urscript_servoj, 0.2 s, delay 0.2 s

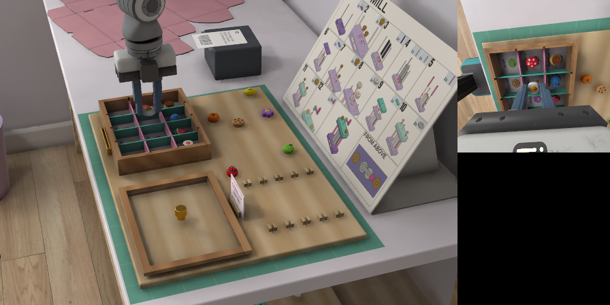R joints -19 34 111 0 36 -70, 530 162 65, -1 0 -100, 100 -3 -1, 25. Torso joints 488. Base. Camera 281 -1076 795, 26 79 -56, 95 -32 -1
servoj([-0.3302, 0.5921, 1.9346, 0.0058, 0.6226, -1.2153])
rq_move(197)
set_torso([0.488])
set_base([0.000, 0.000, 0.0000])

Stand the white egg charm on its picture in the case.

servoj([-0.3299, 0.6020, 1.9351, 0.0054, 0.6117, -1.2157])
rq_move(209)
